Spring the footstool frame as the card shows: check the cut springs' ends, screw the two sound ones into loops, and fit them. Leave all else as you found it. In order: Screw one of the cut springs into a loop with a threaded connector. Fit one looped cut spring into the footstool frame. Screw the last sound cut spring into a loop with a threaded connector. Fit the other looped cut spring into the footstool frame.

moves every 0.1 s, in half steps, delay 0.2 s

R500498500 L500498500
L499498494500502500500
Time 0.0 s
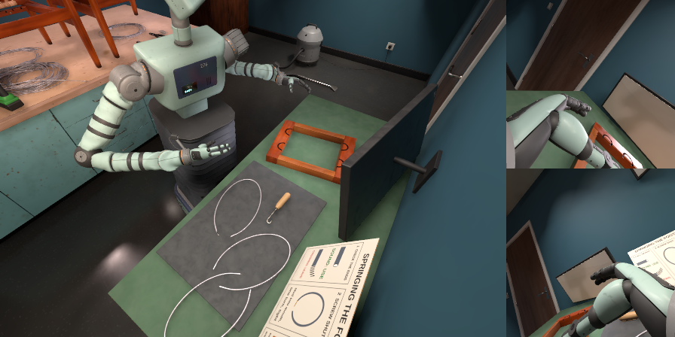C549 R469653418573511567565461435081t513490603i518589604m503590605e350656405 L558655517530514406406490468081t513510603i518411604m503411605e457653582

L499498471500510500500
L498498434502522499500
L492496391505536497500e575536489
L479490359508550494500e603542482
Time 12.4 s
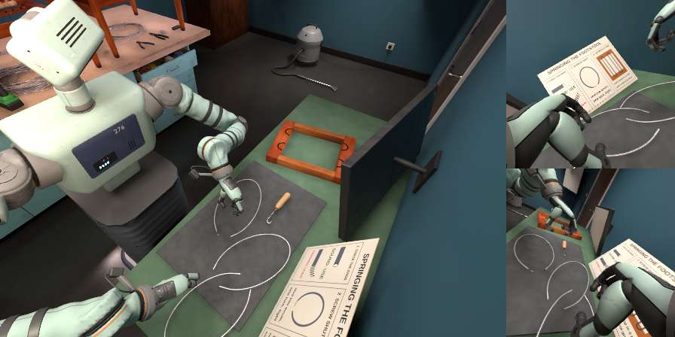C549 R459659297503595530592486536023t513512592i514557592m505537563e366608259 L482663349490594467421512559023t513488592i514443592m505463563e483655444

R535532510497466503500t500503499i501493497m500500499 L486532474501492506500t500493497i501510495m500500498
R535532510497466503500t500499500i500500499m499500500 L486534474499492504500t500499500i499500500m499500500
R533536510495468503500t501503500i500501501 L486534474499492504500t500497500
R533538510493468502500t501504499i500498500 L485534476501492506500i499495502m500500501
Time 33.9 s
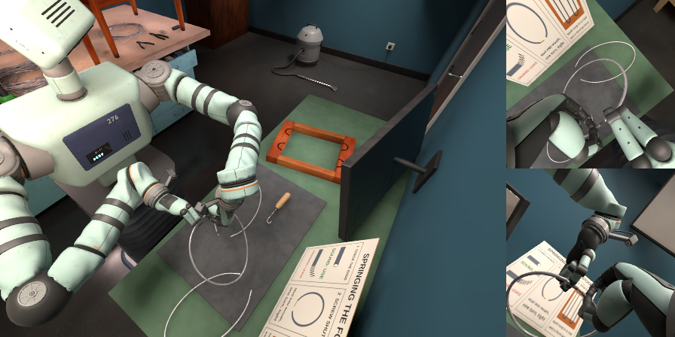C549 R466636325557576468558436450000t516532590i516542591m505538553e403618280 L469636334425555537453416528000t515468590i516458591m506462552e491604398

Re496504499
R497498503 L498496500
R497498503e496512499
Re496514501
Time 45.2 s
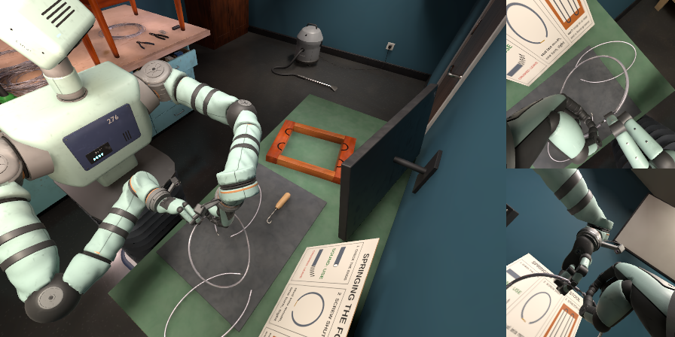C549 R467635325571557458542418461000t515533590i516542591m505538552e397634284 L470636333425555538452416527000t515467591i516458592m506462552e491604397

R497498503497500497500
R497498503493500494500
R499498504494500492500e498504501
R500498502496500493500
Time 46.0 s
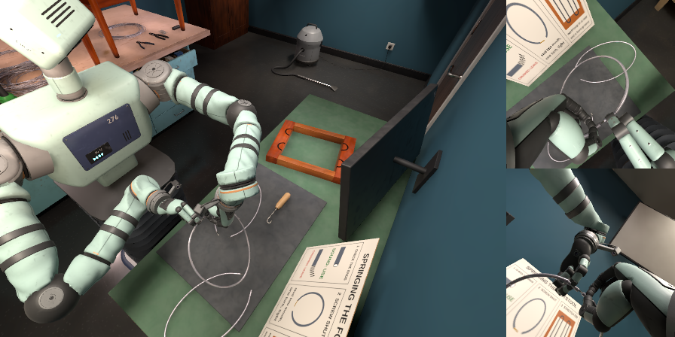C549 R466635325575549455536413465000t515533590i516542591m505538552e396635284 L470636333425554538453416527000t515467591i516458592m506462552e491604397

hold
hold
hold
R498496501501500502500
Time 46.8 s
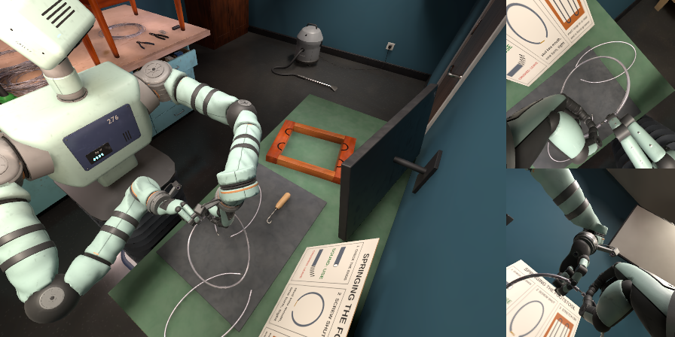C549 R467635325575548455536413466000t515533590i516542591m505538552e396636284 L470636333425554538453416527000t515467591i516458592m506462552e491604397

Rt503515488i502490495m500500499 Lt503485487i502510495
R498498500502502500500t502512491i501494497 Lt503488490i501507497
hold
L499496504
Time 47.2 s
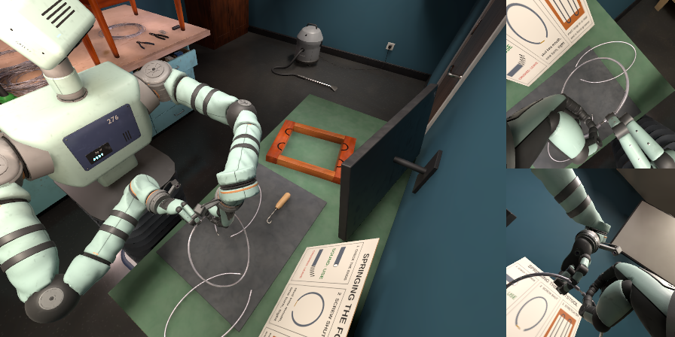C549 R466636325573552456539415464000t516533590i516542592m505538552e396636284 L470636333425555538453416527000t515468591i516458592m506462552e491603397

Rt502514489i501490494m500500501 Lt502486489i500509495
Rt502516487i501487492 Lt502484487i500512492
Rt503518485i502485490 Lt503482485i501514491
Rt503516488i502488493 Lt503484488i502511494
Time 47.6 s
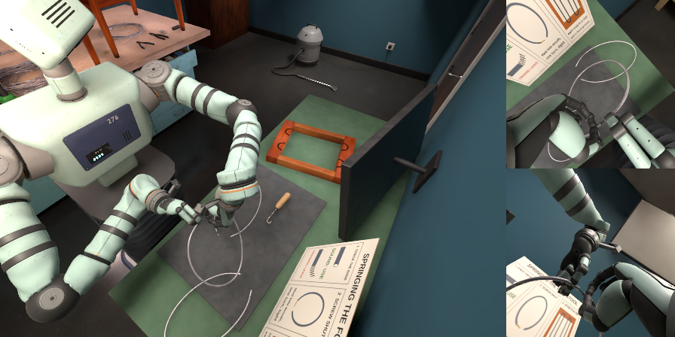C549 R466636325573552456538415463000t516533590i517543592m505538552e396637284 L470636333425555538452416527000t516468590i517458592m506462552e491603397

Rt502512491i501492496m500500499 L498498501t503487490i501507497
hold
hold
Rm500500501 Li500508496
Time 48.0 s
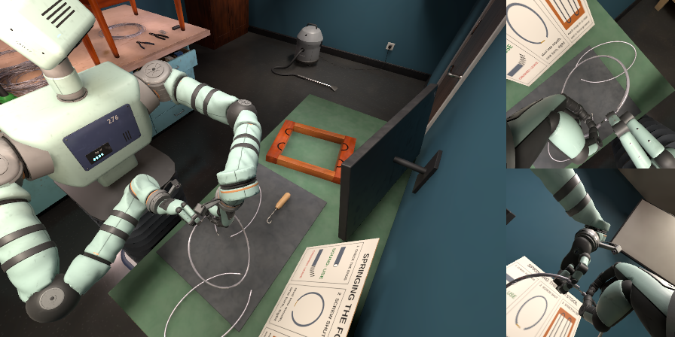C549 R466636325573552456538415463000t516533590i517543592m505538552e396637284 L470636333425555538452416527000t516468590i517458592m506462552e491603397

hold
hold
hold
hold
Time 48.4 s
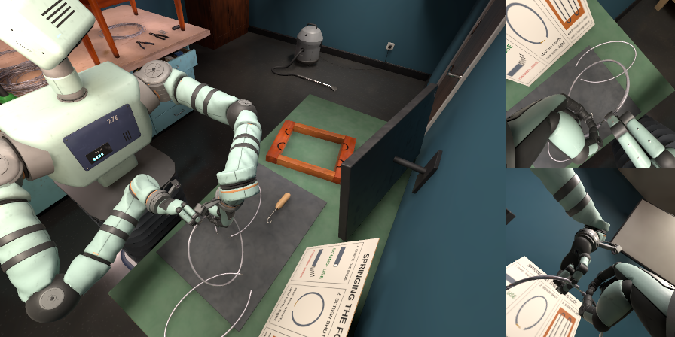C549 R466636325573552456538415463000t516533590i517543592m505538553e396637284 L470636333425555538453416527000t516468590i516457592m506462552e491604397

hold
hold
hold
hold
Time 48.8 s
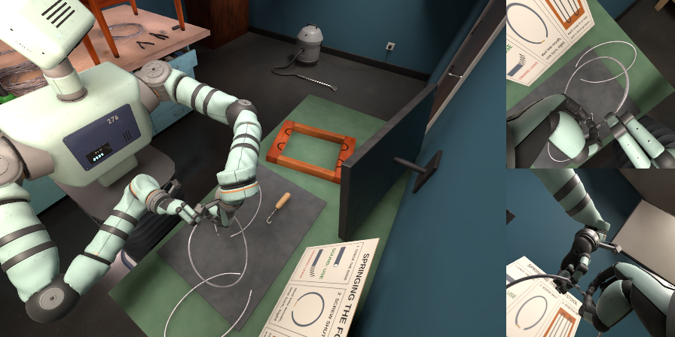C549 R466636325573552456538415463000t516533590i517543592m505538553e396637284 L470636333425555538452416527000t515468590i516458592m506462552e491603397

hold
hold
hold
hold
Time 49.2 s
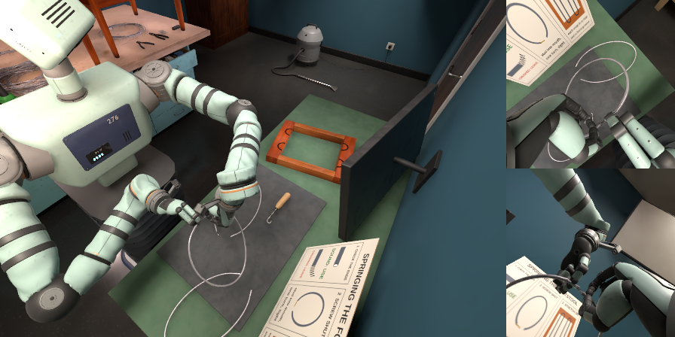C549 R466636325573552456538415463000t516533590i517543592m505538553e396637284 L470636333425555538452416527000t515468590i516458592m506462552e491603397

hold
hold
R498496501
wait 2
R500496502
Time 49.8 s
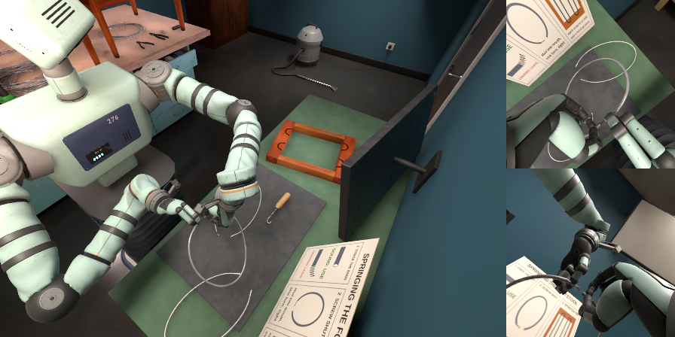C549 R466635325573552456538415463000t516533590i517543592m505538553e396637284 L470636333425555538452416527000t515468590i516458592m506462552e491603397

hold
hold
L498498501
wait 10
Rt502511492i501491495
hold
L498498501
hold
hold
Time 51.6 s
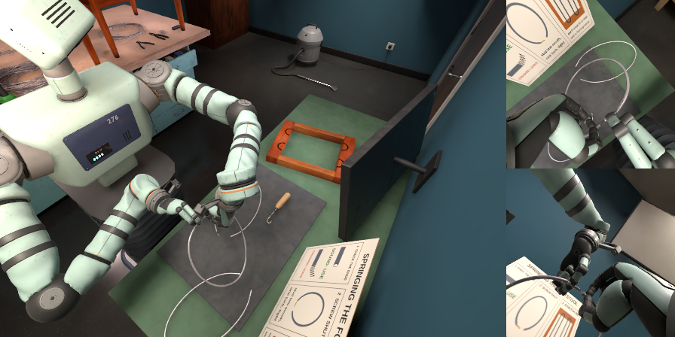C549 R467635325573552456538415463000t516532590i516543592m505538553e396637284 L470636333425555538453416527000t515468590i516458592m506462552e491604397

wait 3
L500496502
R496496499
L499496504
hold
L498498501
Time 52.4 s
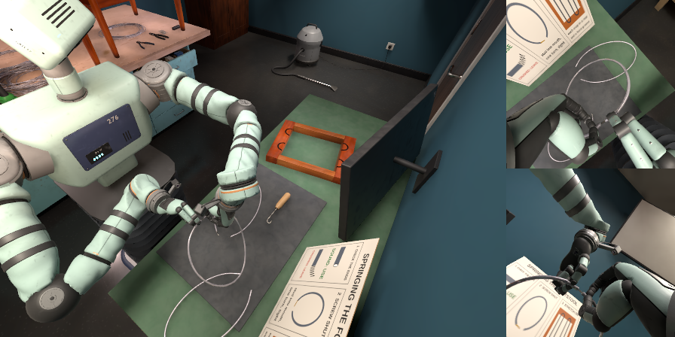C549 R466635324573552456538415463000t516532590i516543592m505538553e396637284 L470636333425555538453416527000t515468590i516458592m506462552e491604397

R500498502
R499498504
L498496500
hold
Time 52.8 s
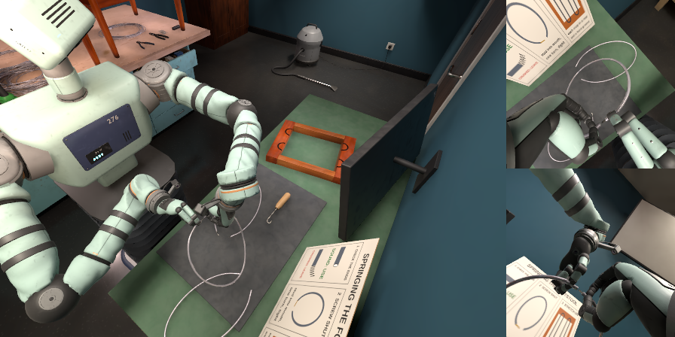C549 R466635324573552456538415463000t516532590i516543592m505538553e396637284 L470636333425555538452416527000t515468590i516458592m506462552e491604397

L498498501
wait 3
R498496500 L497496503
L499496504
R498498500 L499496504
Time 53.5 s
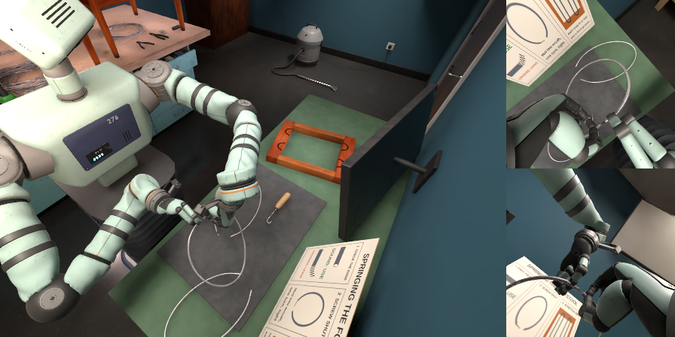C549 R466635325573552456538415463000t516532590i516543592m505538553e396637284 L470636333425555538452416527000t515468590i516458592m506462552e491604397

hold
L498498501t503488491i502508495
R499496504 L496498499
hold
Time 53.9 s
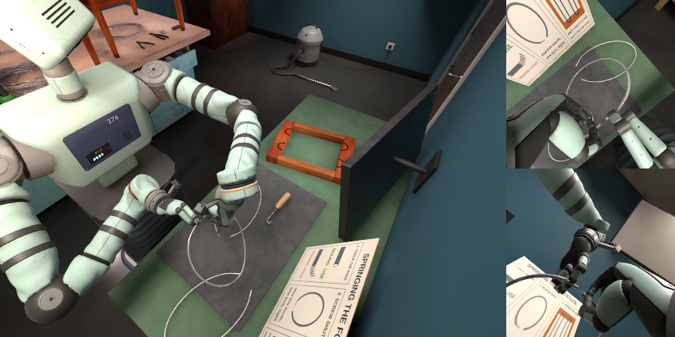C549 R466635324573552456538415463000t516532590i516543592m505538553e396637284 L470636333425555538452416527000t515468590i516458592m506462552e491603397

R500498502
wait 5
R498496501
hold
hold
hold
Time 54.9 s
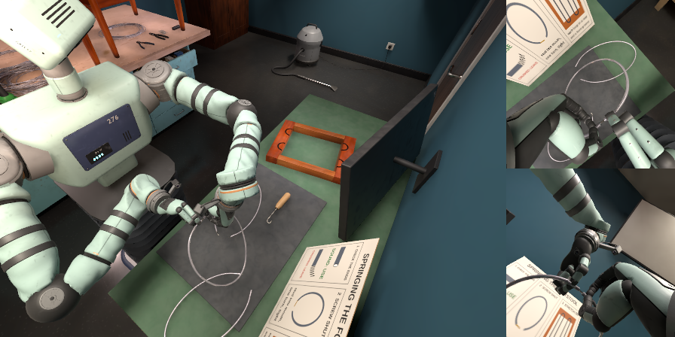C549 R467635324573552456538415463000t516532590i516543592m505538553e396637284 L470636333425555538452416527000t515468590i516458592m506462552e491603397

hold
R499496504 L498498500
hold
hold
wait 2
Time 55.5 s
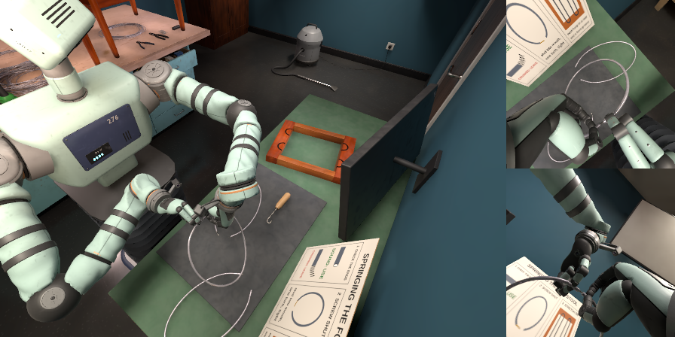C549 R467635325573552456538415463000t516532590i516543592m505538553e396637284 L470637333425555538453416527000t515468590i516458592m506462552e491604397

hold
R499498504 L496496501
L496498499
R499496504
hold
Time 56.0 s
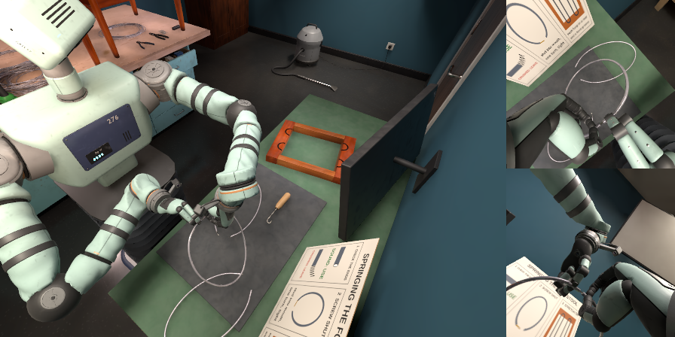C549 R467635325573552456538415463000t516532590i516543592m505538553e396637285 L469636333425555538452416527000t515468590i516458592m506462552e491603397

Rt502512492i502490493 L498496501t503486490i502509495
Rt503514490i503488491 Lt503484489i502511494
Ri503488492 Lt503482487i503513492
Rt502511493i502491494 Lt503480485i503515490
